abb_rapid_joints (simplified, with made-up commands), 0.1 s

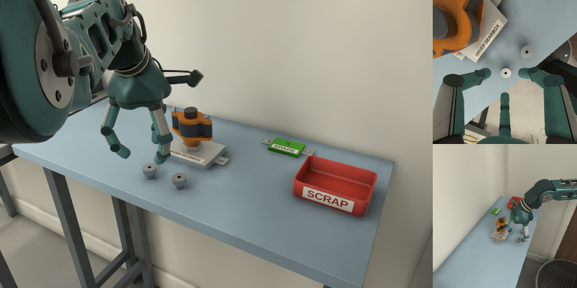R joints -43 2 89 -15 -53 -156, 372 239 64, 0 0 -100, -92 -40 0, 57, tips 0 -38 152, 32 18 152, -32 18 153. Torso joints 831. Base. Camera 54 -204 393, 64 56 -52, 66 -76 -1
MoveAbsJ [-42.6,2.1,88.9,-14.9,-53.5,-155.8], v10, fine, tool0;
g_MoveTo 57.4;
Set_thumb [0.0,-37.6,152.3];
Set_index [31.9,18.4,152.5];
Set_middle [-31.7,18.3,152.6];
Set_torso [831.5];
Set_base [0.0,0.0,0.0];

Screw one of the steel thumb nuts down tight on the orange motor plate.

MoveAbsJ [-42.5,2.1,87.6,-15.1,-52.3,-155.5], v60, fine, tool0;
g_MoveTo 56.4;
Set_thumb [0.0,-36.1,152.3];
Set_index [31.7,18.4,152.4];
Set_middle [-30.2,17.4,152.5];
Set_base [-0.2,0.0,0.0];
